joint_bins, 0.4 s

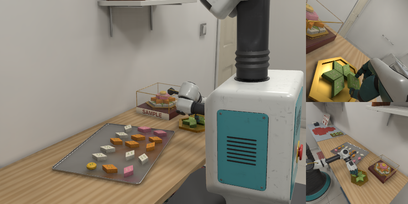R joints 10 56 81 4 -91 89, 366 -711 58, -3 -25 -97, -12 -96 25, 17, tips 15 23 125, 15 66 126, 7 44 66, -10 41 60, -21 40 54. Torso joints 315. Base. Camera -116 653 610, 45 -84 -32, -88 -47 -2

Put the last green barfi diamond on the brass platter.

128 127 125 127 131 128 5 128 128 128 128 128 128 128 128 128 128 128 128 128 128 128 128 128 128 128
